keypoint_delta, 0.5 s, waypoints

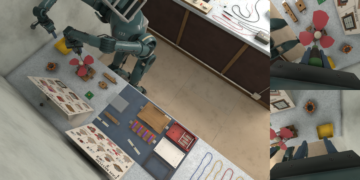R -604 1126 931, 0 100 -1, -76 0 65, 56. L -415 1174 814, 0 100 0, -99 0 -11, 29. Base. Camera 1422, 0 92 40, 100 0 0

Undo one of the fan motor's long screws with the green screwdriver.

R500500500 L498497500530501513472500487 B500500500
